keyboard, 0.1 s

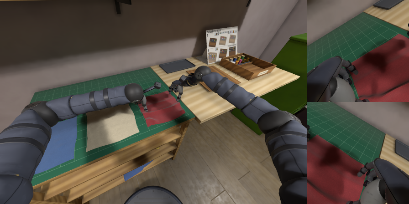R 128 455 508, -19 97 -13, -50 2 87, 41, tips 15 9 125, 15 85 126, 7 44 74, -10 40 66, -22 39 60. L -52 456 429, 22 97 5, 33 -2 -94, 41, tips 15 -8 124, 15 -86 126, 7 -44 74, -10 -40 66, -21 -39 60. Base. Head 0 45. Camera 1306, 0 71 71, 100 0 0

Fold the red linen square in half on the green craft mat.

R> z2
